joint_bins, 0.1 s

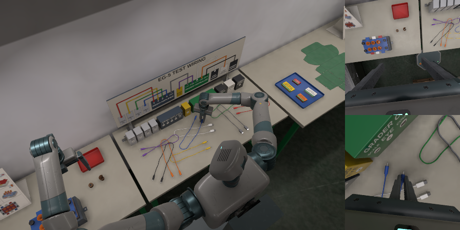R joints 72 47 -88 94 76 -79 98, 619 -308 21, 0 -1 -100, -77 -64 1, 10. L joints 0 125 18 91 126 -104 11, 428 551 542, 0 0 -100, 0 -100 0, 128. Torso joints 786. Base. Camera -135 354 1513, 50 -28 -82, -53 -85 -4

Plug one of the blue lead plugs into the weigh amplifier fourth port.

134 128 130 131 132 121 114 0 128 128 128 128 128 128 128 255 128 128 128 128
